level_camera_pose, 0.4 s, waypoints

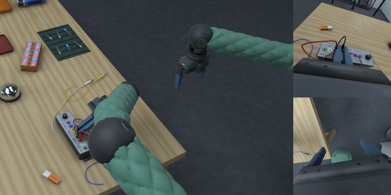R 293 1053 1172, 0 100 0, 79 0 61, 110. L -94 1145 962, -73 49 -48, -55 0 83, 7. Camera 1214, 9 70 71, 99 -12 0
R573763543500600500579500561110 L477786490427549452445500583007

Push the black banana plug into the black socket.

L476787490428549451444500583000
